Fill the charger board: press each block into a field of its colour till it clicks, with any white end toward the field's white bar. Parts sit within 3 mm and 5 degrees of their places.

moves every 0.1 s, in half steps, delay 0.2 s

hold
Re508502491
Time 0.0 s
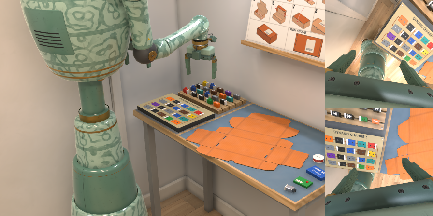C525 R529679712500600501586501448110e475632665 L461677749500600500585500447110e388623746

Re521504478
Re526504471
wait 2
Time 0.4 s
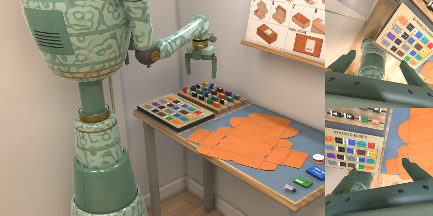C525 R530679712500600501586500448110e477633663 L461677749500600500585500448110e388623746

hold
B500500499
B501497491
B501493478
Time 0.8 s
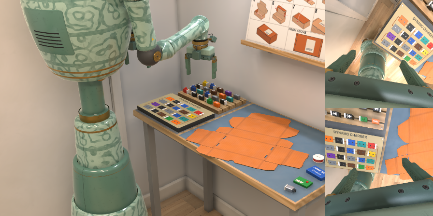C525 R529679712500600501586501448110e479633661 L461677749500600500585500448110e388623746

B502489463
B502485450
B503482440
B503480433
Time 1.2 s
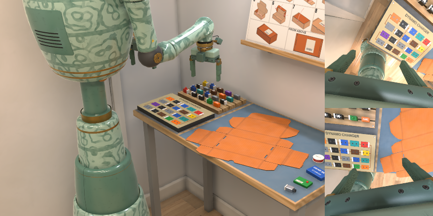C525 R535679702500600501581500442110e481633656 L470677744500600500581500441110e395623746

B503478428
B503478426
L499498497 B503479428
B503480436
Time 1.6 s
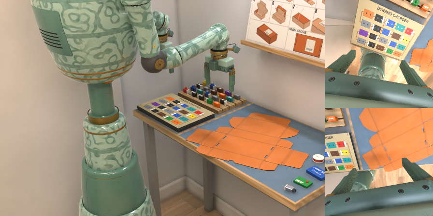C525 R547679673500600501567501426110e484633640 L492677728500600500567500426110e417623746

B503482443
B502486454
B501491468
B501495483
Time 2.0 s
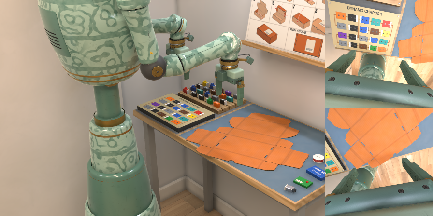C525 R552679643500600501551501414110e483633622 L509677708500600501551501414110e443623739

hold
hold
hold
hold
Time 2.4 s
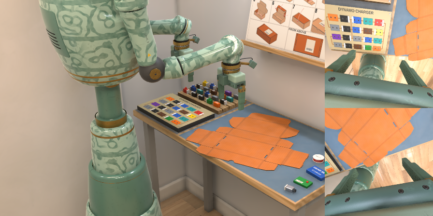C525 R552679639500600501549501413110e483633619 L511677705500600500548500412110e446623738

hold
hold
L498500504 B500500498
L496500508500498500500 B500499497
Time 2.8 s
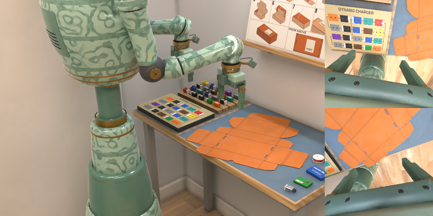C525 R552679639500600501549501413110e483633619 L511677705500600500548500412110e446623738

L494498508 B500498495
L492498510500498500500 B501498493
L491500512500496500500 B501498491
L489500516500496500500 B501497490
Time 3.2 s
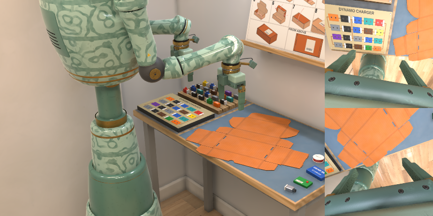C525 R552679637500600501548501412110e483633618 L511677705500600500548500412110e446623739

L487500518500496500500 B500496489
L484500520500494500500 B501496487
L484500520500494500500 B501495485
L484498524500494500500 B501495484
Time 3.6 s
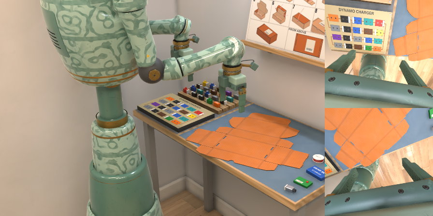C525 R552679633500600501545501411110e482633616 L511677706500600500548500412110e446624740

L482498526500492500500 B501495483
L479500528500492500500 B501495481
L477500529500492500500 B501494480
L477500529502492502500 B501493479
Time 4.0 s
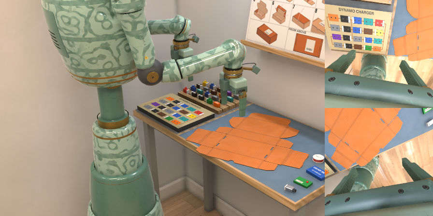C525 R552679624500600501540501408110e481633611 L511677705500600500548500413110e447624742

L478498531502492502500 B501493478
L476500532500492500500 B502493478
L475500535500492500500 B502493477
L474500535500490500500 B501493476
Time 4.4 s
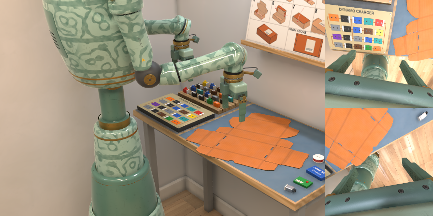C525 R551679616500600501535501406110e480633608 L511677705500600501548501412110e449624743

L474498536500490500500 B501493476
L473498534500490500500 B502493476
L474500537500490500500 B502492475
L476500537500490500500 B501492476
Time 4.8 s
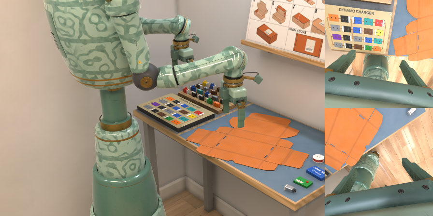C525 R550679605501600501528501404110e478633602 L511676705500600500548500412110e450624746

L473500536500490500500 B501493476
L471498535500490500500 B501493475
L474498535500492500500 B502493475
L476500535501492502500 B502493476
